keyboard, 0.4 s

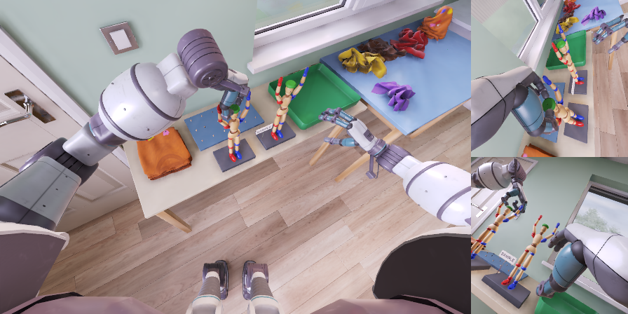R 364 627 468, -65 51 56, -38 -86 34, 100, tips 22 -2 153, 34 118 154, 9 118 154. L -7 484 438, -5 100 -7, -45 -9 -89, 17, tips 24 -32 134, 26 -83 136, 9 -56 79. Base. Camera 1518, 0 88 47, 100 0 0

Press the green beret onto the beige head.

R> x1 L> r10 z10 thumb 0 4 -1 index -1 -8 -1 middle 0 2 11
